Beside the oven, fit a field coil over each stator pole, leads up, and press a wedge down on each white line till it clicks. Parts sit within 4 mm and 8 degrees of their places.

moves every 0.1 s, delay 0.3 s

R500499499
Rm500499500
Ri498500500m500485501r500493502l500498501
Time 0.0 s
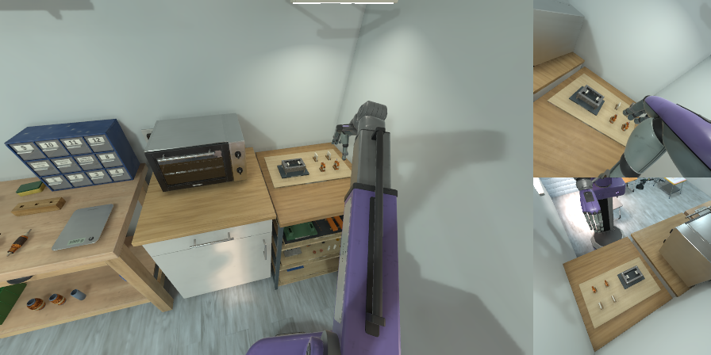C542 R582619427500600500492500600093t515490622i521603619m504605623r487605619l472601598e581577377

Ri496500500m500461494r500464501l501481507
Ri495500500m501442477r501442485l504457503
Rm502448466r503439464l509440482
Rm502470470r504461461l509451468
Ri499500500r503483472l507474470
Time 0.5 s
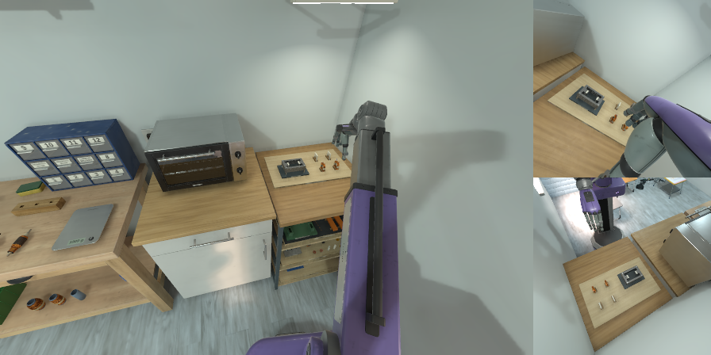C542 R582619427500600500492500600080t515490622i518603619m504567618r487571621l473582605e581577377

Rm501497493l503492483
Rr500499495
B503499500
Rr500500498l501500499 B511496500
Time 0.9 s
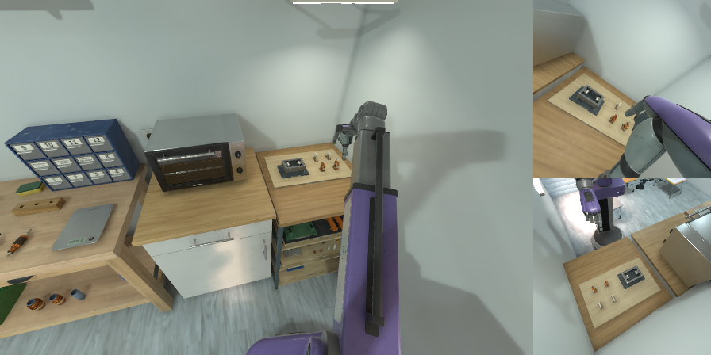C542 R582619427500600500492500600065t515490622i516603619m506537588r491532581l481533573e581577377

B523491500
B534487500
B542483501
B549481501
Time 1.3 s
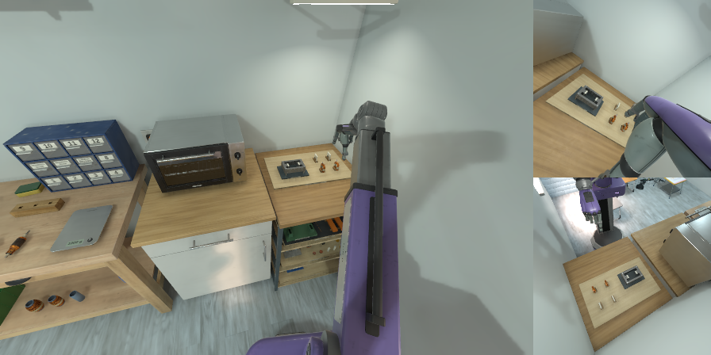C542 R583618430500600500492500600065t515490622i516603619m506536587r491532579l482532571e582577381

B554479500
B556478500
B555478501
B553480501
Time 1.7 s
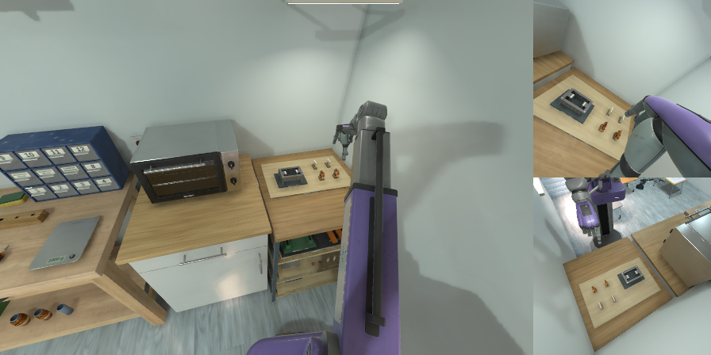C541 R578616430500600500492500600065t515490622i516603619m506536587r491532579l482532571e577575380

B548482501
B540484500
B531487500
B521492500
